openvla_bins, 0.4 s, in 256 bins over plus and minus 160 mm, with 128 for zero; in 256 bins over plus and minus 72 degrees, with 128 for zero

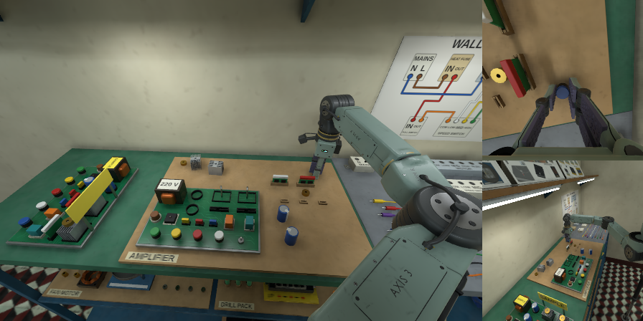R 271 41 713, 0 79 62, 32 -58 75, 22. Base. Head 4 38. Camera 506, 0 -79 -62

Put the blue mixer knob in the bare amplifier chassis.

124 108 107 128 128 128 23 128 128 128 128 128
